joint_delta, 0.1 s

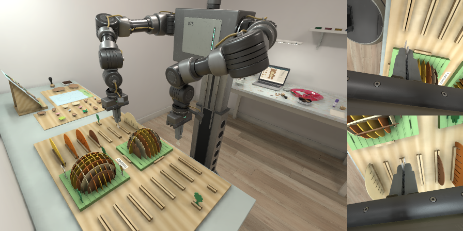R joints 89 13 -115 83 -65 2 71, 549 -132 151, 0 0 -100, 100 0 0, 2. L joints 89 20 -116 114 -66 -12 92, 423 153 144, 0 0 -100, 100 0 0, 2. Torso joints 915. Base. Camera 913 555 613, -65 -58 -50, -69 72 5

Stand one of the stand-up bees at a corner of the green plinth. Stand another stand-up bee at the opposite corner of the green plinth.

R478419494383507526476498 L473425511457495494537498 B500500500
